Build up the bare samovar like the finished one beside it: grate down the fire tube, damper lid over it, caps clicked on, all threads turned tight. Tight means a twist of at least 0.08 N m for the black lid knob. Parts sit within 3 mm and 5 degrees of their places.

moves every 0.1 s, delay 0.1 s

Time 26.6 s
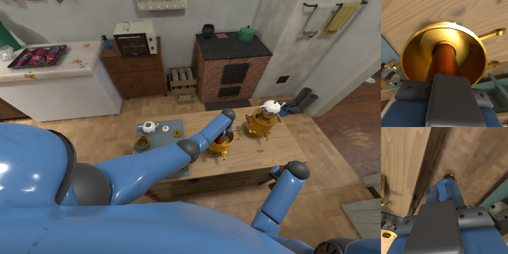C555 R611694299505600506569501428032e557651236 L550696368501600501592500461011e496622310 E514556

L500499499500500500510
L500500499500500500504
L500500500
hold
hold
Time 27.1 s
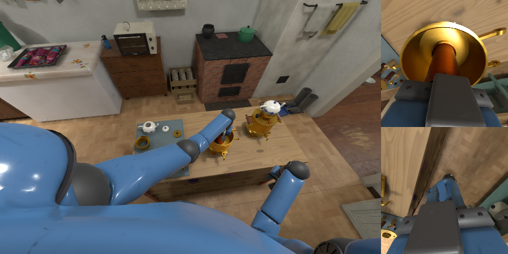C555 R611694299505600506569501428032e557651236 L550696368501600501592500461015e496622310 E514556

hold
L500494499
L500484499
L500475499
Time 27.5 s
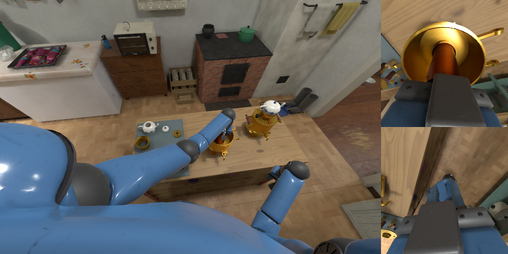C555 R611694299505600506569501428032e557651236 L550694368501600501592500461015e496622310 E514556

L499470499
L499467499
L500466499
L494469499
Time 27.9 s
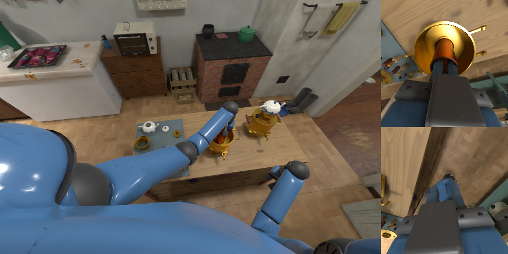C555 R611694299505600506569501428032e557651236 L550681368501600501592499461015e495624309 E514556

L481475497501501501500
L467484495501502501500
L455494491500502500500
L449503490500502499540
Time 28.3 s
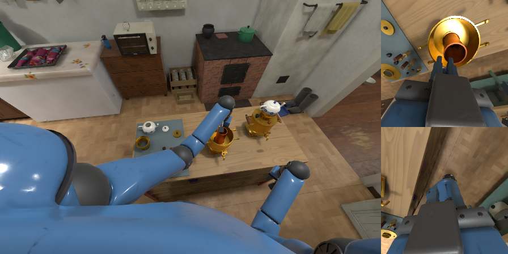C555 R610694299505600506569501428032e556651236 L540671366501600503591500460015e490628306 E514556

L447509489499502499540
L448513489498502499540
L451516490498502498540
L451518490499501498540
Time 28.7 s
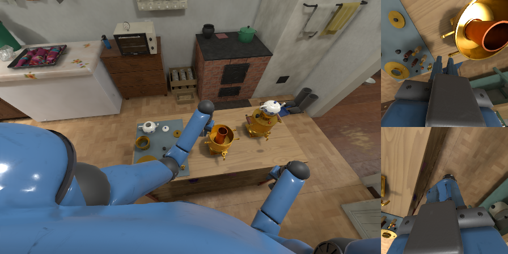C555 R611694299505600506569501428032e557651236 L518675362504600501590497457023e476639298 E514556

L452519490499500498540
L452519489499500497540
L453520489500500497533
L454521488
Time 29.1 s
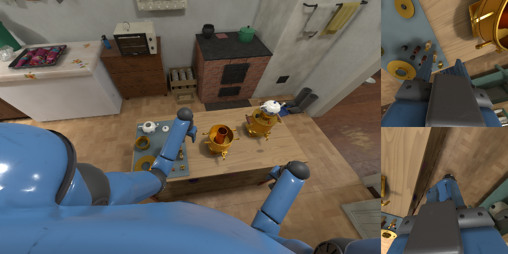C555 R611694299505600506569501428032e557651236 L496684357508600500590492456059e463646288 E514556

L453521487500499499500
L454522486500499499500
L455522485501499499500
L455522484501498500500
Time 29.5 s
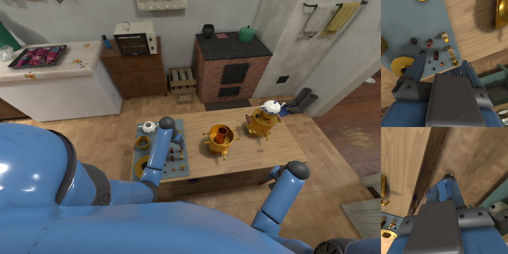C555 R611694299505600506569501428032e557651236 L478692352511599500590490457088e454650276 E514556

L454522483501498501500
L455523482501498502500
L455523482501498503500
L455522482500498504500
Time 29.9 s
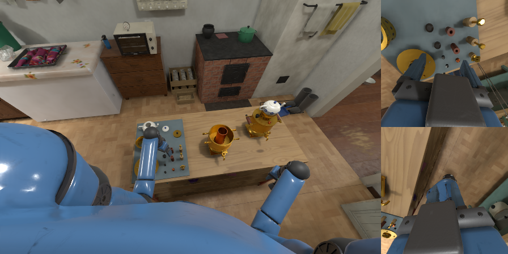C555 R611694299505600506569501428032e557651236 L455703344510599502591492460088e451651264 E514556

L455522481500499504500
L456522481500499504500
L456522480499499505500
L462519483498499505500
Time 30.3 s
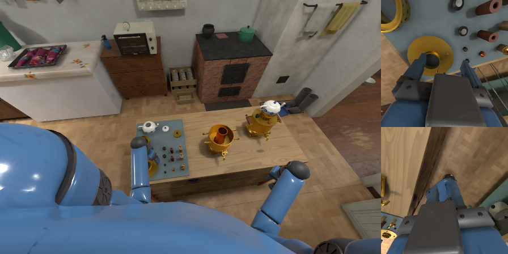C555 R611694299505600506569501428032e557651236 L438712337506600502592496461088e452651257 E514556

L473514487498500504500
L484508493
L493503497
hold
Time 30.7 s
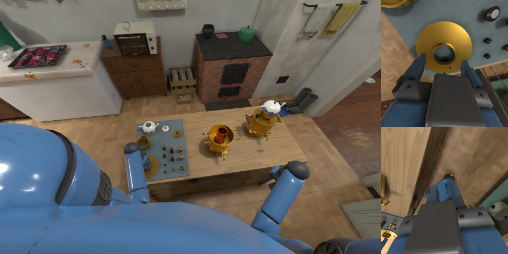C555 R611694299505600506569501428032e557651236 L425719331501600500592499461088e453651256 E514556

L500500501
hold
hold
hold
L500505500
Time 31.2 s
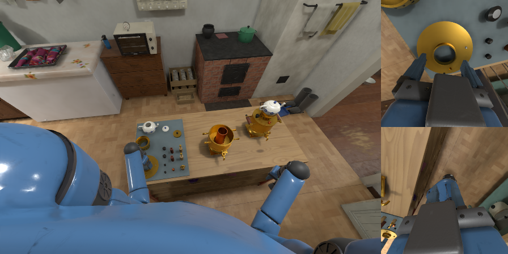C555 R611694299505600506569501428032e557651236 L425719331501600500592500461088e453651257 E514556

L500512500500500501500
L501516500
L501517501
L500515500
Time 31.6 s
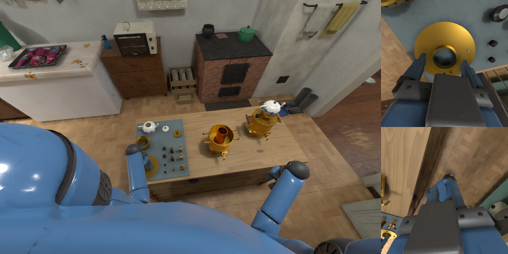C555 R611694299505600506569501428032e557651236 L425724331500600500592500462088e453651257 E514556

L500511500
L500505500
hold
hold
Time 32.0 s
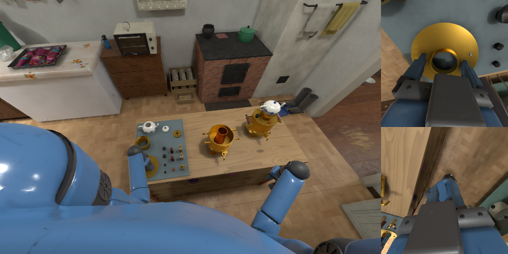C555 R611694299505600506569501428032e557651236 L425728331500600500592500461088e452651258 E514556

L500500500500500500460
L500501500500500500460
L500501500500500500460
hold
hold
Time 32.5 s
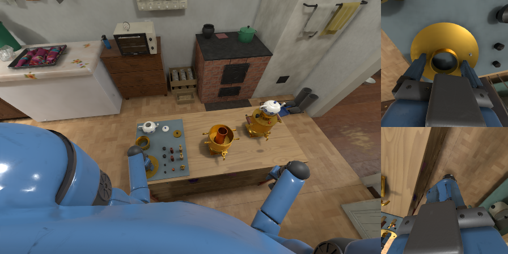C555 R611694299505600506569501428032e557651236 L425729331500600500592500461084e452651258 E514556

L500499500500500500460
L500499500500500500490
L500499500500500500490
L500499500500500500490
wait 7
L500489500
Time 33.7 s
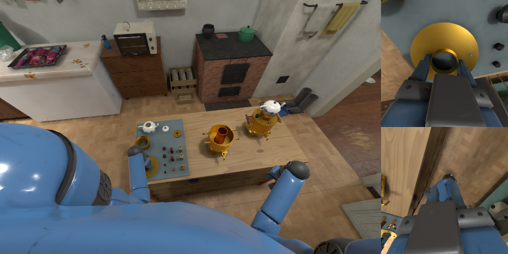C555 R611694299505600506569501428032e557651236 L425729331500600500592500461067e452651258 E514556

L502478501
L515470505499497498500
L529466509497494496500
L537466512497492494500
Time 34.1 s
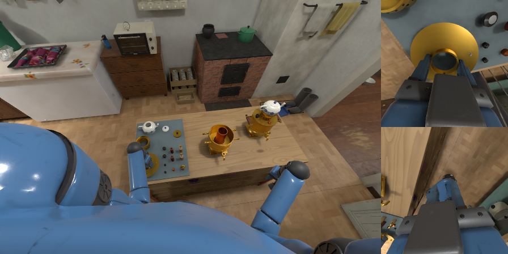C555 R611694299505600506569501428032e557651236 L430719333502600499593498464067e453651257 E514556

L542468514498490493500
L545470515498489493500
L545471514499488493500
L545472513499488493500
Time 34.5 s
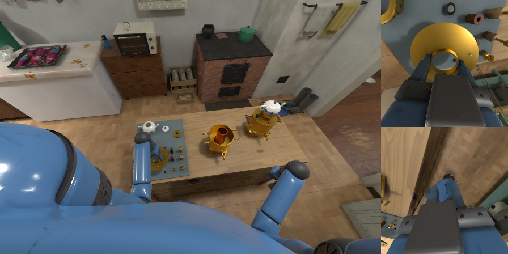C555 R611694299505600506569501428032e557651236 L448705338511599497597489479067e451651260 E514556

L546472514499489493500
L546472514499491494500
L546472514499493495500
L546474514499496496500
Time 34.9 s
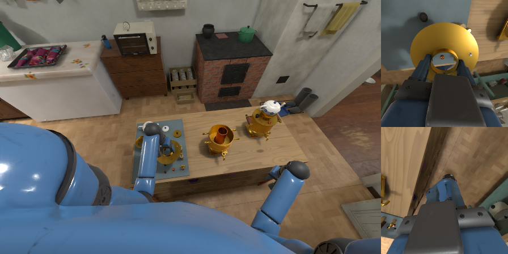C555 R611694299505600506569501428032e557651236 L468693344520598498598480494067e451651266 E514556

L547475514500498497500
L547477514500500498500
L547478514501503500500
L547479513502506502500
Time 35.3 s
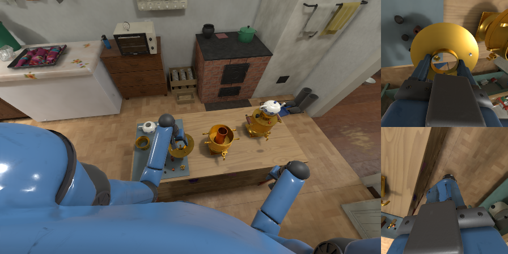C555 R611694299505600506569501428032e557651236 L489683350523597498597477496067e455649276 E514556

L548480513503508503500
L548482513503510504500
L547483513503511505500
L547485514503511506500
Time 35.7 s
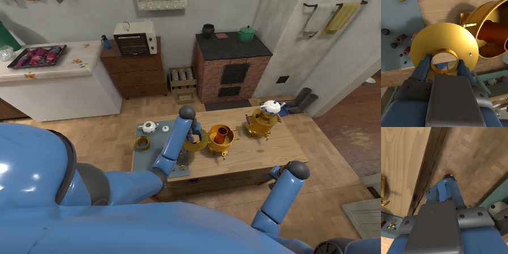C555 R611694299505600506569501428032e557651236 L510675356516599499597484482067e464646288 E514556

L547487516504511506500
L547489517503511506500
L547491518502509506500
L547494517501506506500
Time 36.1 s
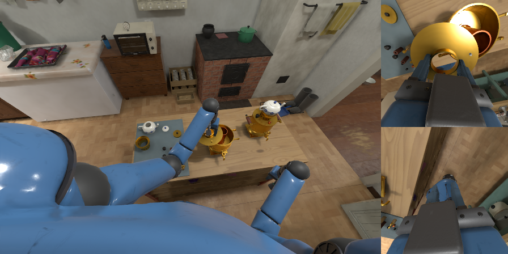C555 R611694299505600506569501428032e557651236 L531671363506600501594495466067e479637300 E514556

L544497513500503505500
L534500508499501503500
L522501504499500501500
L511501501
